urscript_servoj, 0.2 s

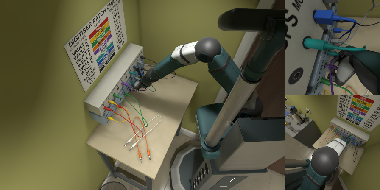R joints -61 39 106 5 117, 339 545 978, -15 82 -56, 61 -37 -70, 2, tips 13 33 107, 18 55 110, 7 45 62. Torso joints 713. Base. Camera -417 452 2004, 57 2 -82, -3 -100 -4
servoj([-1.0582, 0.6813, 1.8573, 0.0876, 2.0471])
rq_move(250)
set_thumb([0.013, 0.033, 0.107])
set_index([0.018, 0.055, 0.110])
set_middle([0.007, 0.045, 0.062])
set_torso([0.713])
set_base([0.000, 0.000, 0.0000])

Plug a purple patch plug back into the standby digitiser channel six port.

servoj([-1.0575, 0.6786, 1.8609, 0.0763, 2.0359])
rq_move(255)
set_thumb([0.019, 0.048, 0.099])
set_index([0.022, 0.039, 0.099])
set_middle([0.007, 0.045, 0.065])
set_base([0.000, 0.000, -0.0005])
